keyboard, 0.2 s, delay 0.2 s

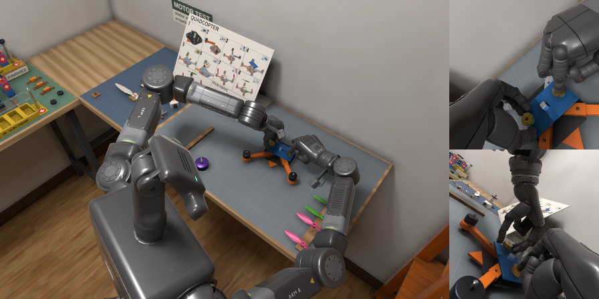R 233 889 754, -34 79 50, -46 -61 65, 0, tips 21 44 80, 17 50 125, 6 43 74, -10 40 66, -22 39 60. L 165 890 798, 1 100 -1, -70 0 -71, 27, tips 15 -26 125, 23 -68 126, 6 -67 125, -10 -40 66, -21 -39 59. Base. Camera 935, 0 76 65, 100 0 0

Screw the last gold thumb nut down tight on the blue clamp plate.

L> d1 q26 x12 thumb 0 -3 0 index 0 4 0 middle 0 3 0
